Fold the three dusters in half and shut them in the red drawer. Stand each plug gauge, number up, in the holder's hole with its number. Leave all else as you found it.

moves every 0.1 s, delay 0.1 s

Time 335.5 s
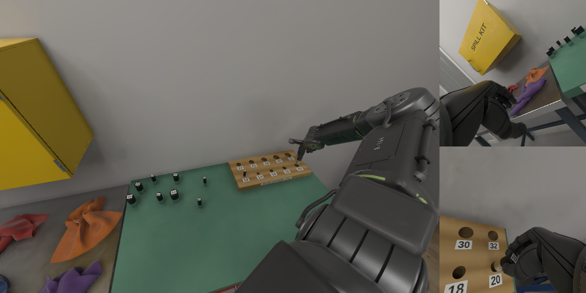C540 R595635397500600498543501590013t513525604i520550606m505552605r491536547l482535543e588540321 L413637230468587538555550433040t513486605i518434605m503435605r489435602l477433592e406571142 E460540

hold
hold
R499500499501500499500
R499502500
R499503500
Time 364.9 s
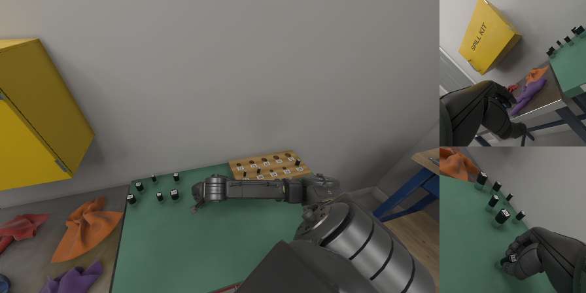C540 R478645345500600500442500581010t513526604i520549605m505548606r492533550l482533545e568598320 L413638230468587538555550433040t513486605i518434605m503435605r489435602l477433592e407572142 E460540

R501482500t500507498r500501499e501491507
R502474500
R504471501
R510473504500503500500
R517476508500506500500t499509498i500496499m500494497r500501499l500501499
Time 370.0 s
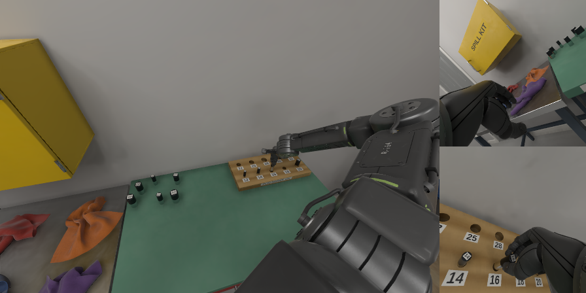C540 R561637389499600499522502598009t513527604i520549605m505548605r491536547l482535543e590544320 L413638230468587538555550433040t513486605i518434605m503435605r489435602l477433592e407572142 E460540

R500503498
R500503499501500500500
R500502499
R500503499
R500503499
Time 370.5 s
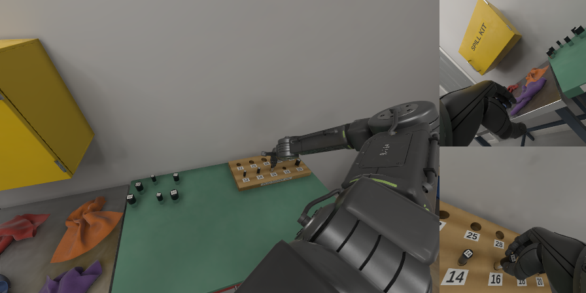C540 R561638388500600500522500598009t513527604i520549605m505548605r491536547l482535543e590545320 L413638230468587538555550433040t513486605i518434605m503435605r489435602l477433592e407572142 E460540

R500503499
R500502499
hold
Rt499509498
hold
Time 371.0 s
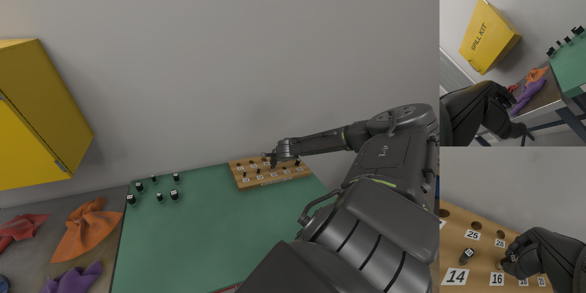C540 R561640388500600501522499598009t513527604i520549605m505548605r491536547l482535543e590546320 L413638230468587538555550433040t513486605i518434605m503435605r489435602l477433592e407572142 E460540

hold
R500501499
R500503499
R500504499
R500505499
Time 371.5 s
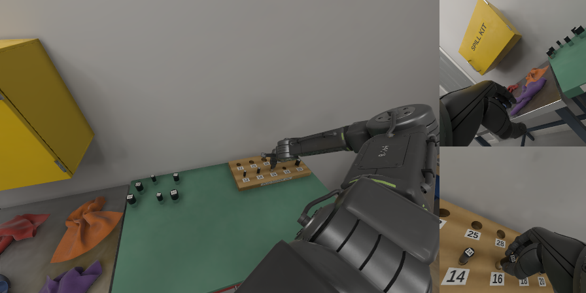C540 R561640388500600501522499598009t513526605i520549605m505548605r491536547l482535543e591547320 L413638230468587538555550433040t513486605i518434605m503435605r489435602l477433592e407572142 E460540

R500505499
R500505499
R500505499
hold
R500502499
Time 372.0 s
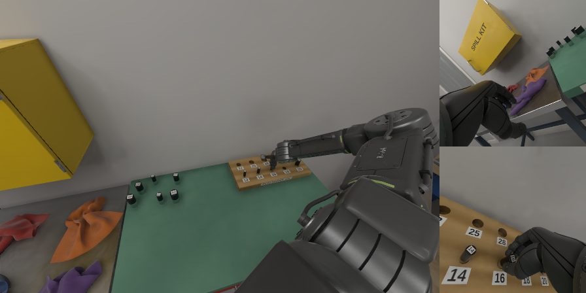C540 R561643388500600501522499598009t513526605i520549605m505548605r491536547l482535543e591549320 L413638230468587538555550433040t513486605i518434605m503435605r489435602l477433592e407572142 E460540

hold
hold
hold
hold
Rt499505499i500499500m500496498
Rt500499500i500500501m500499500
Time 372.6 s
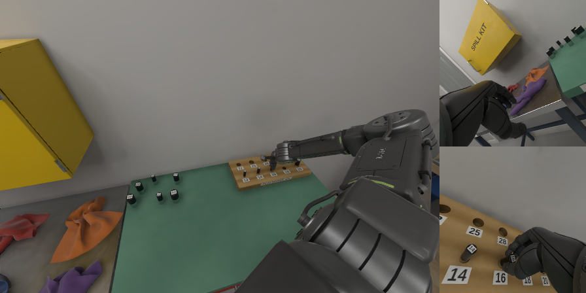C540 R563647388500600501521499598009t513526605i520549605m505548605r491536547l482535543e593553320 L417642228468587538556550434040t513486605i518434605m503435605r489435602l477433592e412576139 E460540

Ri500501500m500501500
Rt500499500i500502500m500502500
Rt500498500i500503500m500503500
Rt500497500i500503500m500503500
Rt500493500i500508500m500510500r500498502l500499502
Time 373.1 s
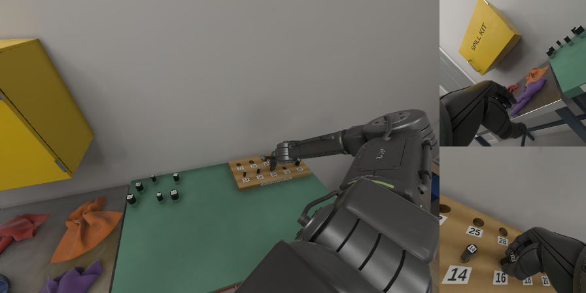C540 R561643389500600501522499598014t513524605i520551606m505550606r491536547l482535543e591550320 L413638230468587538555550433040t513486605i518434605m503435605r489435602l477433592e407572142 E460540

Rt500496500m500508500r500499503l500499503
Rr500498506l501498504
Rl500499502
Rr500500503l501498503
Rr500500502l501499502
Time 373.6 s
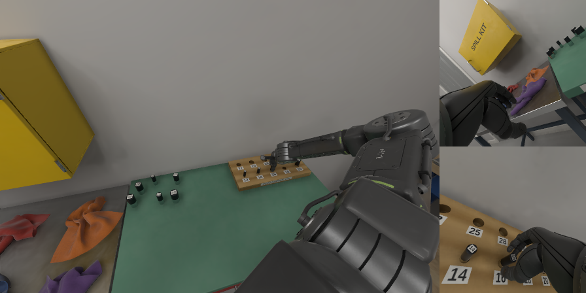C540 R561643388500600501522499598027t512519605i520558606m505559606r491534552l482533547e591550320 L413638230468587538555550433040t513486605i518434605m503435605r489435602l477433592e407572142 E460540

hold
Rr500500502l500500501
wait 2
R500490499l500501501
R499480499
R498472499
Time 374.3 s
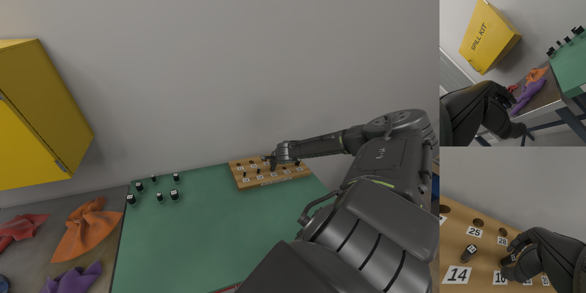C540 R561642388500600501522499598027t512519605i520559606m505559606r491534556l482533550e591549320 L413638230468587538555550433040t513486605i518434605m503435605r489435602l477433592e407572142 E460540

R496469498t500499500i500502500m500502500
R491472496500498500500t500493500i500507500m500507500
R484477493500496500500t500490500i500511500m500511500
R475485490500493500500
R467491488500491500500
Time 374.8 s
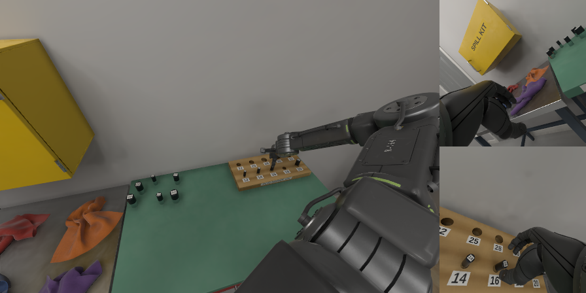C540 R560636387500600501519499598043t512512605i520567606m505567606r491534556l482533550e593545319 L417642228468587538556550434040t513486605i518434605m503435605r489435602l477433592e412576139 E460540

R461496486500489500500
R457498485500489500500
R454499484500488500500
R453499484500488500500
R452499483500487500500
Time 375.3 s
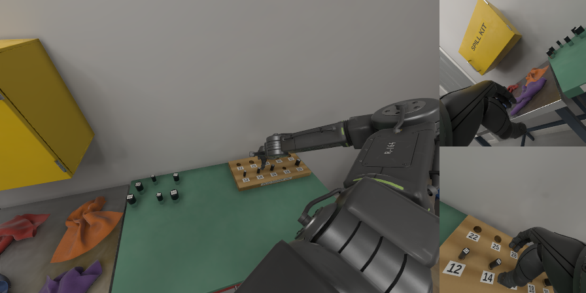C540 R543631383501600501506499600049t512509605i520570606m505570606r491534556l482533550e590543320 L413638230468587538555550433040t513486605i518434605m503435605r489435602l477433592e407572142 E460540

R451499482500487501500
R450499482500487501500
R448499482500487501500
R448499482500487500500
R447500481500486500500
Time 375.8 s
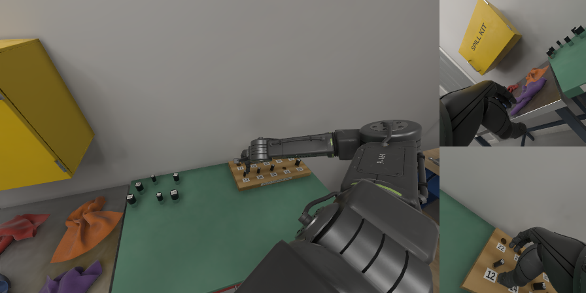C540 R528635376500600501490499600049t512509605i520570606m505570606r491534556l482533550e592559321 L417642228468587538556550434040t513486605i518434605m503435605r489435602l477433592e412576139 E460540

R447499482500486500500
R446499481500486500500
R446499481500486501500
R446499481500486501500
R447499482500486501500
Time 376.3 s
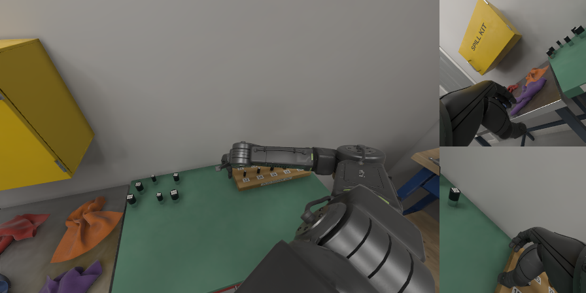C540 R504631370500600501472500596049t512509605i520570606m505570606r491534556l482533550e583574323 L413638230468587538555550433040t513486605i518434605m503435605r489435602l477433592e407572142 E460540

R448499482500486500500
R448499482500486500500
R449499482500487500500
R450499482500487501500
R451499482500487501500
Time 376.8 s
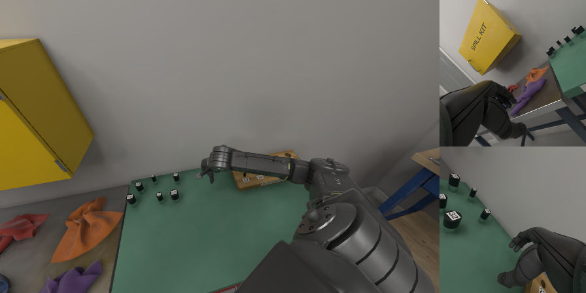C540 R485631364501600500456500590049t512509605i520570606m505570606r491534556l482533550e571588326 L413638230468587538555550433040t513486605i518434605m503435605r489435602l477433592e407572142 E460540

R452499483500487501500
R454499483500488500500e463511508
R455499484500488500500e465504511
R457499484500489500500e466502510
R459499485500489501500
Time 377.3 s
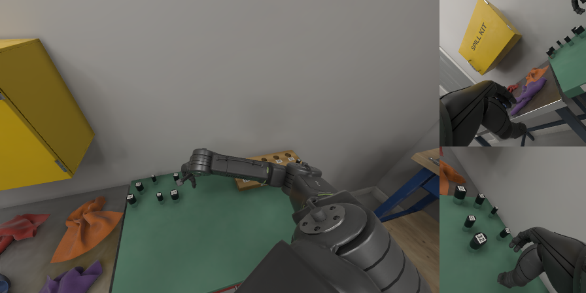C540 R467631358501600500442500581049t512509605i520570606m505570606r491534556l482533550e557594328 L413638230468587538555550433040t513486605i518434605m503435605r489435602l477433592e407572142 E460540

R461499486500490501500
R466502488500491501500
R472507489500492501500
R481515493
R489520495
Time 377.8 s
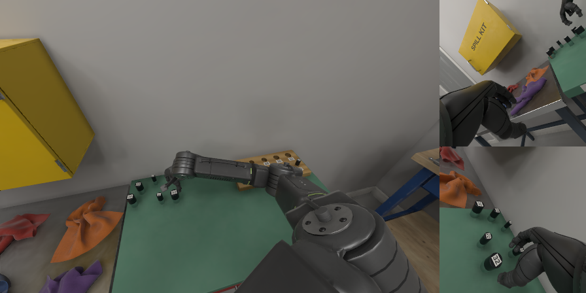C540 R453632353500600500432500574049t512509605i520570606m505570606r491534556l482533550e545596330 L413638230468587538555550433040t513486605i518434605m503435605r489435602l477433592e407572142 E460540

R496518498
hold
hold
hold
R501500499
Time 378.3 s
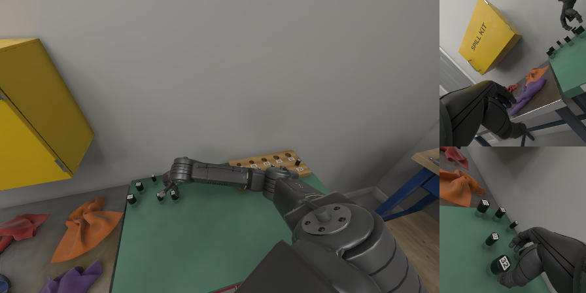C540 R451637353500600500431500573049t512509605i520570606m505570606r491534556l482533550e543599329 L413638230468587538555550433040t513486605i518434605m503435605r489435602l477433592e407572142 E460540

hold
hold
hold
hold
R502500500
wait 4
R501502500m500499500
R501506500t500505499i499497499m500497499r500500499l501500499
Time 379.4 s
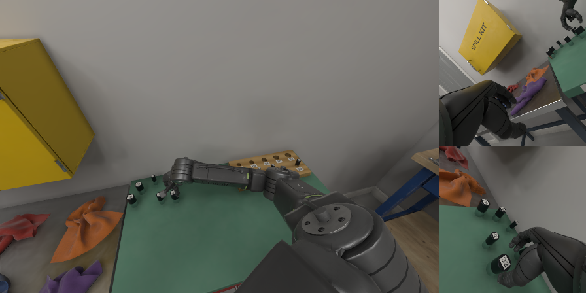C540 R452638353500600500431500573049t512509605i520570606m505570606r491534556l482533550e544599328 L413638230468587538555550433040t513486605i518434605m503435605r489435602l477433592e407572142 E460540

R501510500t500501500i499498500r501500500l501500500
R501512500t500503500
R502513500t500499500i500499500m500499500
R502513500t500501500
R502513500
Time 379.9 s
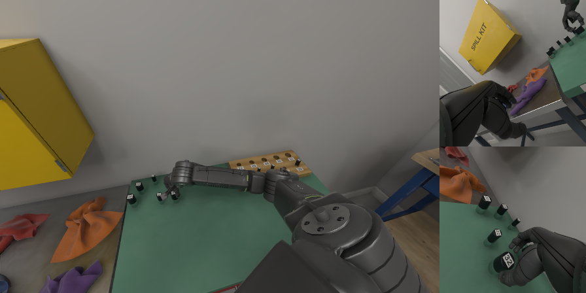C540 R452641353500600500431500573044t512512605i520568605m505567605r492534556l482533550e544600328 L413638230468587538555550433040t513486605i518434605m503435605r489435602l477433592e407572142 E460540

R501511499
R501508499
hold
hold
hold
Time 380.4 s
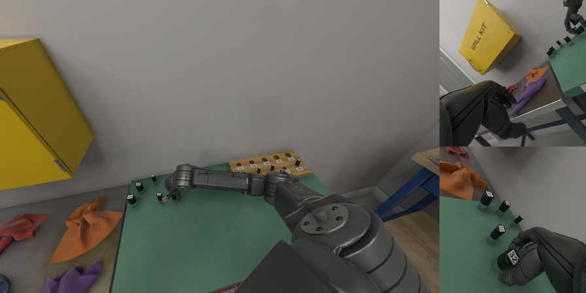C540 R452645353500600500431500573043t513512605i520567605m505567605r492534556l483533550e544601327 L413638230468587538555550433040t513486605i518434605m503435605r489435602l477433592e407572142 E460540

hold
Rt500505499i500495500m500496500r499500500
Rt500505499
Rt500505500i500495500m500496500
Rt500503500i500496500m500496500
Rt500503500i500496500m500496500
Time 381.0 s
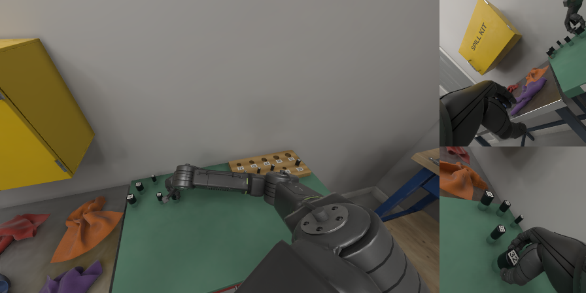C540 R452645353500600500431500573033t513517604i520562605m505563605r491534556l482533550e544601327 L413638230468587538555550433040t513486605i518434605m503435605r489435602l477433592e407572142 E460540

Rt500503500i500496500m500496500
Rt500503500i500501500m500501500
Rt500503500m500501500
Rt500505499i500496499m500497499r500500499l500500499
R501500500t501512497i499492498m500492498r500500497l500500498
Rt502518495i499489498m500490497
Rl501500498
Ri499490498m500491497r500500498l501500498
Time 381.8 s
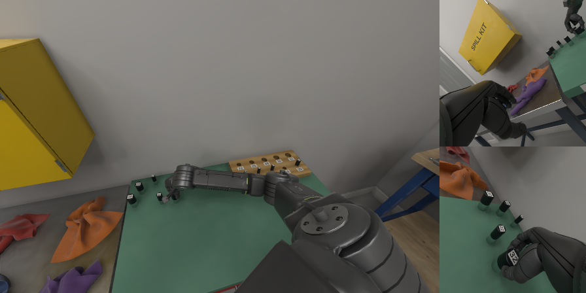C540 R452645353500600500431500573026t513521604i520559605m505559605r491534553l482533548e544601327 L413638230468587538555550433040t513486605i518434605m503435605r489435602l477433592e407572142 E460540

Rr500500498
Rr500500498l500500498
Rr500500498l500500498
hold
Rr500500498l500500498
hold
R501495499
R501486499r500501499l500501499
R501477500
R501469500
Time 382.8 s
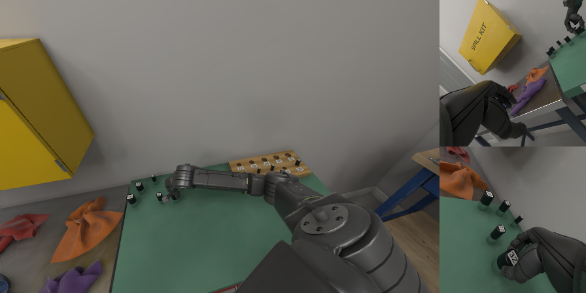C540 R452645353500600500431500573026t513521604i520559605m506559605r492534549l482533544e544601327 L413638230468587538555550433040t513486605i518434605m503435605r489435602l477433592e407572142 E460540

R502466500
R504466501t502518495r500501499l500501499
R509470503500501500500
R515475506500504499500e510485509
R522481509500506500500e517480511
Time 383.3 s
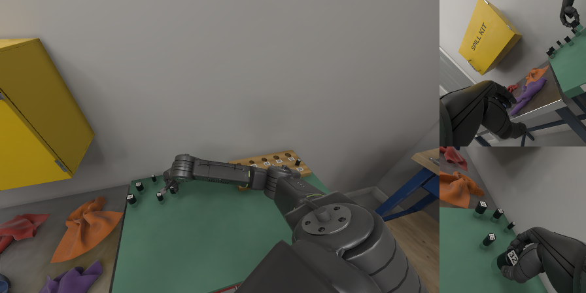C540 R453633353499600500431500573025t513521604i520559605m506559605r492535548l482535543e545598329 L413638230468587538555550433040t513486605i518434605m503435605r489435602l477433592e407572142 E460540

R529486513500508500500e523478510
R534490515500509500500e527481506
R537493516500510500500e529484502
R539493517500511500500e530485500
R540494518500511500500
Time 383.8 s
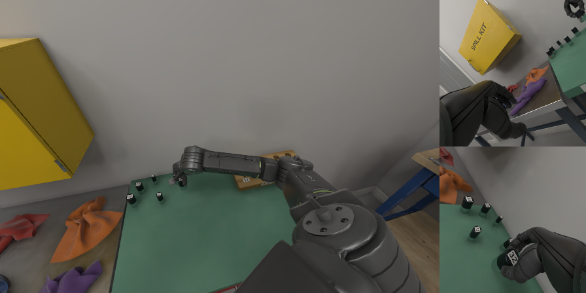C540 R463628358500600500439500579025t513521604i520559605m506559605r492535547l482535543e553591332 L413638230468587538555550433040t513486605i518434605m503435605r489435602l477433592e407571142 E460540

R542494518500511500500
R543493519500511500500
R544494519500512499500
R544493520500512499500
R544494520500512499500
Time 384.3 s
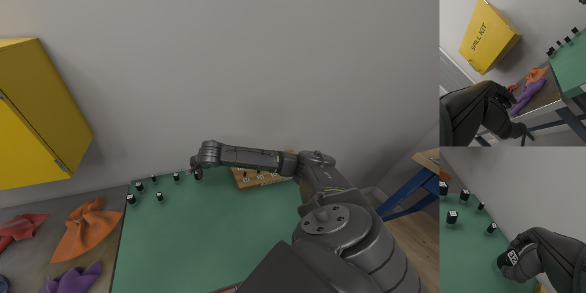C540 R478626365499600500451500587025t513521604i520559605m506559605r492535547l482535543e565585331 L413638230468587538555550433040t513486605i518434605m503435605r489435602l477433592e407571142 E460540

R545493520500512500500
R546494520500512500500
R547494520500513500500
R547494521501513500500
R547494521501513500500
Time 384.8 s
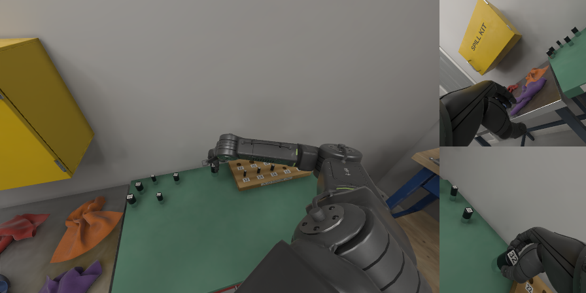C540 R495625372499600500465500594025t513521604i520559605m506559605r492535547l482535543e576576328 L413638230468587538555550433040t513486605i518434605m503435605r489435602l477433592e407571142 E460540

R548495521501513500500
R548496521500513499500
R549496521500513499500
R548496522500513499500
R549496521500513500500
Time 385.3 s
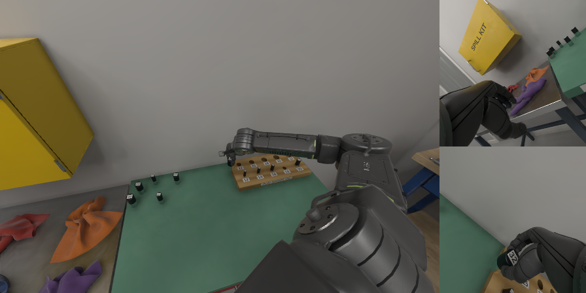C540 R512624381500600500481500598025t513521604i520559605m506559605r492535547l482535543e584566325 L413638230468587538555550433040t513486605i518434605m503435605r489435602l477433592e407571142 E460540

R548496521501513500500
R549497521501513500500
R548497521501513500500
R549498521500512500500
R548497521500512500500
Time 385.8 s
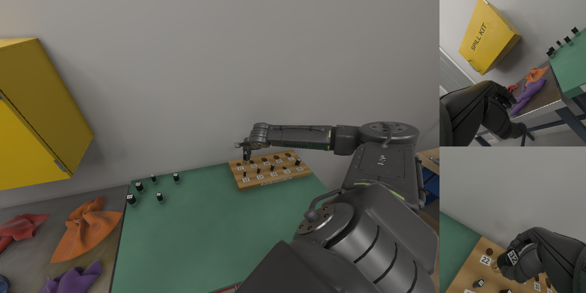C540 R530624389499600500498500600025t513521604i520559605m506559605r492535547l482535543e589556322 L413638230468587538555550433040t513486605i518434605m503435605r489435602l477433592e407571142 E460540

R548497521500512499500
R547497520501513499500
R546498520501513499500
R546497519501512500500
R545497519501512500500
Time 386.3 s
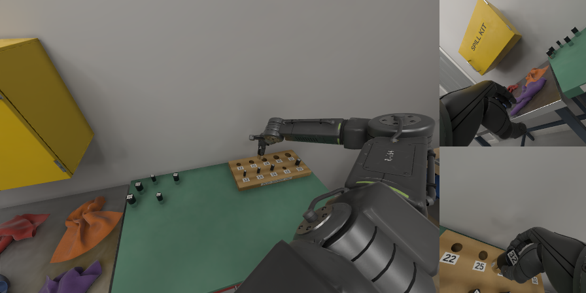C540 R548624397500600500514500599025t513521604i520559605m506559605r492535547l482535543e590551320 L413638230468587538555550433040t513486605i518434605m503435605r489435602l477433592e407571142 E460540

R544497519501512500500
R543497519501512499500
R542498518500511499500
R542498518500511499500
R541497517500511500500
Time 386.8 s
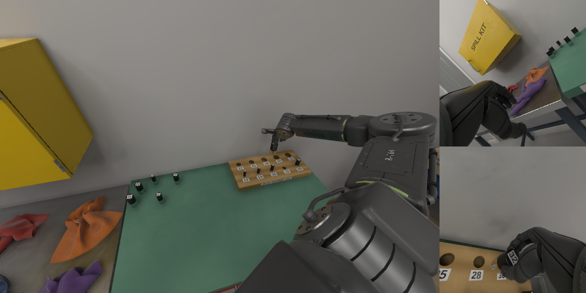C540 R565624405500600501529500596025t513521604i520559605m506559605r492535547l482535543e591550320 L413638230468587538555550433040t513486605i518434605m503435605r489435602l477433592e407571142 E460540

R540497516501511500500
R538497516501510500500
R537497516501510499500
R535498515501509499500
R531501513501509499500
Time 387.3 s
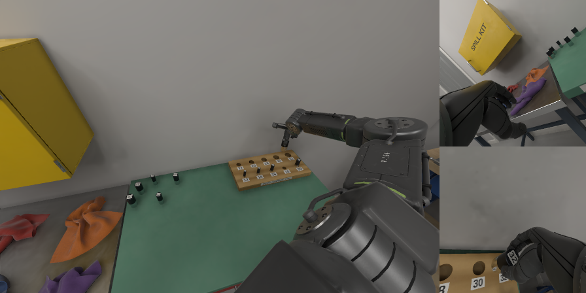C540 R580624412499600501542500591025t513521604i520559605m506559605r492535547l482535543e589554321 L413638230468587538555550433040t513486605i518434605m503435605r489435602l477433592e406571142 E460540

R526507510501507500500
R518513507501505500500
R511520504
R505524501
R502527499
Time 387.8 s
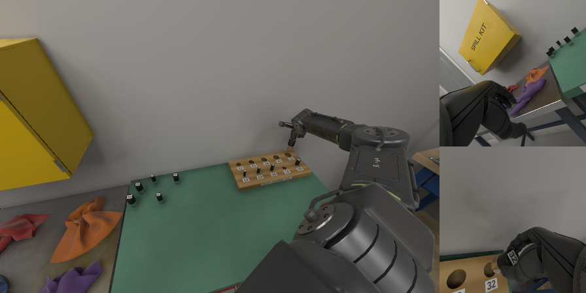C540 R589628416499600501549499587025t513521604i520559605m506559605r492535547l482535543e587561323 L413638230468587538555550433040t513486605i518434605m503435605r489435602l477433592e406571142 E460540

R501523499
R500515498
Rt501518494m499492498r500501499
hold
hold
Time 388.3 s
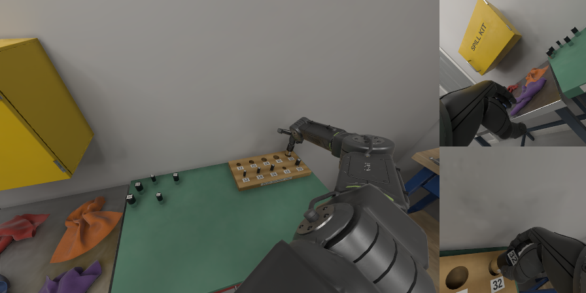C540 R590636416500600501550499587025t513521604i520559605m505559605r492536547l481535542e585567324 L413638230468587538555550433040t513486605i518434605m503435605r489435602l477433592e406571142 E460540

hold
hold
R499497499
R499496498
R498496498
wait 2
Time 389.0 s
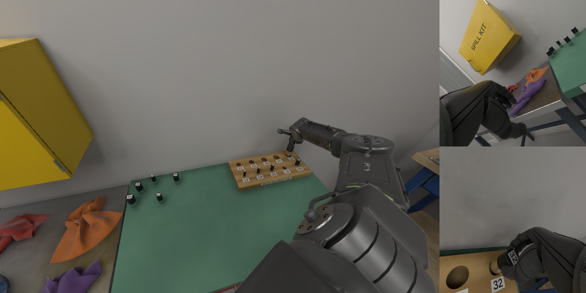C540 R590636416500600501550499587025t513521604i520559605m505559605r492536547l481535542e585567324 L413638230468587538555550433040t513486605i518434605m503435605r489435602l477433592e406571142 E460540

hold
hold
R500499498500500499500
R500501498
R500503498
R500503498
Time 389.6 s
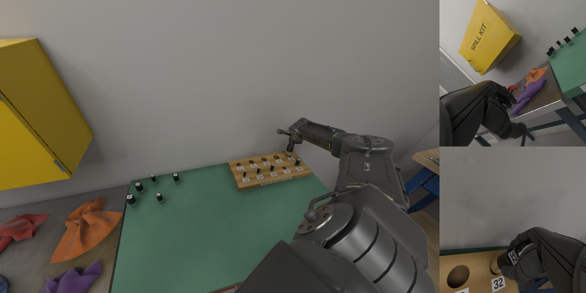C540 R590636416500600501550499587025t513521604i520559605m505559605r492536547l481535542e585567324 L413638230468587538555550433040t513486605i518434605m503435605r489435602l477433592e406571142 E460540

R500502498
R500501498
R500501498
R500501499
R500502499t500517495
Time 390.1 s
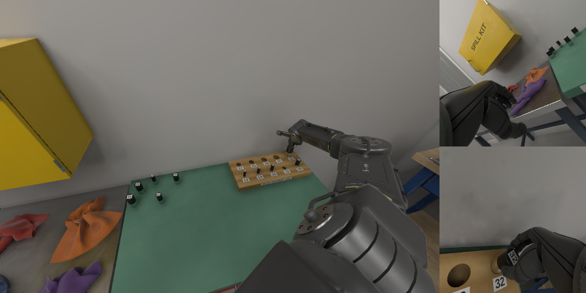C540 R590638416501600501550499587025t513521604i520559605m505559605r492536547l481535542e584568324 L413638230468587538555550433040t513486605i518434605m503435605r489435602l477433592e406571142 E460540

R500502499
hold
hold
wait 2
R500499498
R500501498
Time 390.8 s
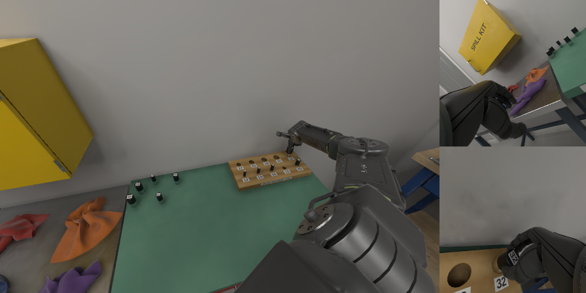C540 R590640416501600501550499587025t512521604i520559605m505559605r492536547l481535542e584569324 L413638230468587538555550433040t513486605i518434605m503435605r489435602l477433592e406571142 E460540

R500503498
R500504499
R499504499
R499503499
R499502498
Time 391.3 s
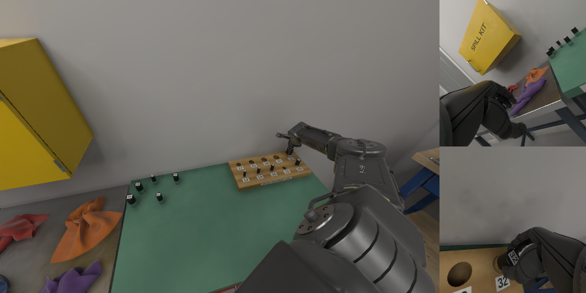C540 R590641416501600501550499587025t512521604i520559605m505559605r492536547l481535542e583571324 L413638230468587538555550433040t513486605i518434605m503435605r489435602l477433592e407571142 E460540

R500501498t503517495m500491497
R500500498
hold
hold
R500499499t501513497i499492499m500493498
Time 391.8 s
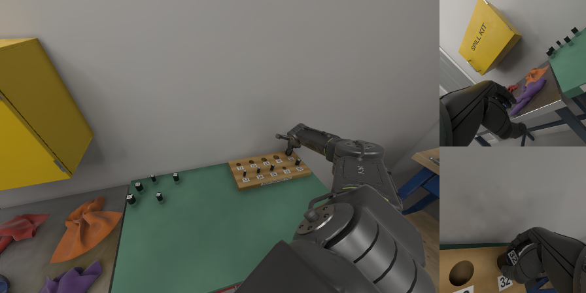C540 R590643416501600501550499587025t513521604i520559605m505559605r492536547l481535542e582571324 L413638230468587538555550433040t513486605i518434605m503435605r489435602l477433592e406571142 E460540

Rt500505499i500497499m500498499
Rt500499500i500501500m500501500
Rt500499500i500502500m500502500
Rt500498500i500502500m500502500
Rt500498500i500502500m500502500
Rt500494500i500505500m500505500r500499501l500500501
Rl501498502
Rr500499504l500499503
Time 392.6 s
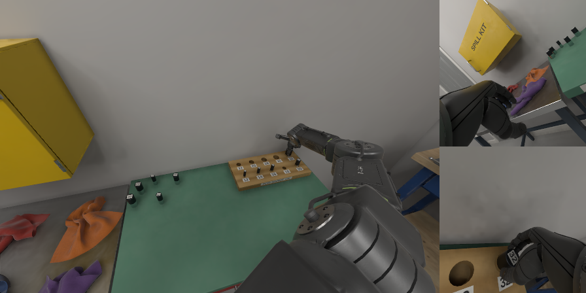C540 R590643416501600501550499587036t513516604i520564605m505564605r492536547l481535543e582572325 L413638230468587538555550433040t513486605i518434605m503435605r489435602l477433592e407571142 E460540

Rl501498505
Rr500499506
Rl500500503
Rr500499504l500500502
hold
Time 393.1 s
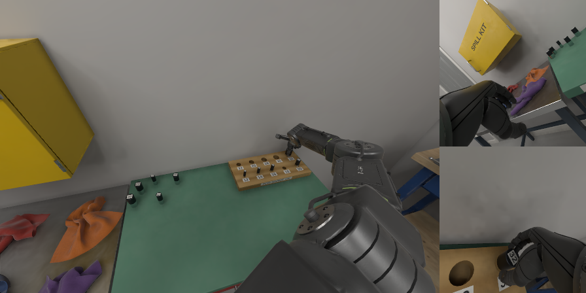C540 R590643416501600501550499587041t513513604i520566605m505566605r492534554l482533548e582572325 L413638230468587538555550433040t513486605i518434605m503435605r489435602l477433592e407571142 E460540

hold
R500489499l500500501
R500480499
R499472498
R496470497t500501500i500499500m500499500
R491472495500498500500
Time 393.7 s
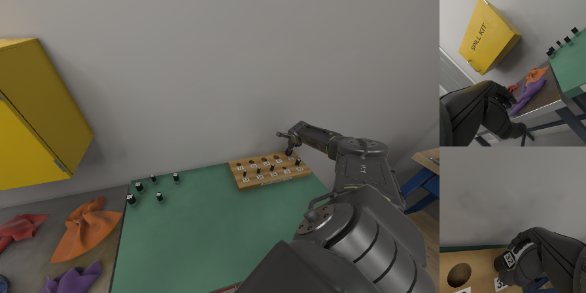C540 R590639416501600501550498587041t513513604i520566605m505566605r492534555l482533550e584569324 L413638230468587538555550433040t513486605i518434605m503435605r489435602l477433592e407571142 E460540

R485477492500496500500
R477485489499494500500
R470491486499492500500
R465495483499491500500
R462498482500490500500
